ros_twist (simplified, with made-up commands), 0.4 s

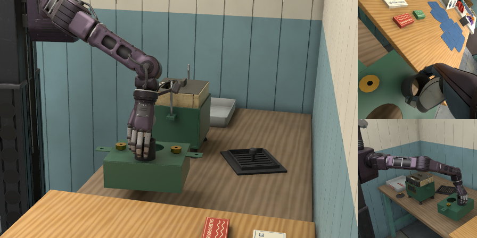R 411 -585 172, -4 31 -95, -9 -95 -30, 50, tips 17 20 104, 19 83 105, 3 82 105, -12 72 102, -23 71 93. Base. Camera 516 -1966 683, -1 95 -30, 100 2 3

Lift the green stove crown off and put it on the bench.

twist: {linear: {x: -0.042, y: -0.041, z: -0.055}, angular: {x: -0.02, y: -0.01, z: -0.18}}
gripper: {position: 0.035}
thumb: {thumb_x: 0.000, thumb_y: 0.000, thumb_z: 0.000}
index: {index_x: 0.000, index_y: 0.000, index_z: 0.000}
middle: {middle_x: 0.000, middle_y: 0.000, middle_z: 0.000}
ring: {ring_x: 0.000, ring_y: 0.000, ring_z: 0.000}
little: {little_x: 0.000, little_y: 0.000, little_z: 0.000}
cmd_vel: {linear: {x: 0.000, y: 0.000}, angular: {z: 0.000}}
